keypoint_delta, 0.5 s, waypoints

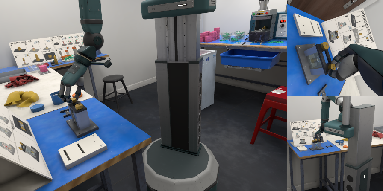R -299 257 635, -29 95 13, -48 -3 -88, 18, tips 14 29 124, 21 62 125, 4 61 124. Base. Camera 1164, -4 39 92, 99 10 0

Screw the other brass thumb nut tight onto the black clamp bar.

R473494510547512462553512498t505534485i499478491m501488495 B500500501
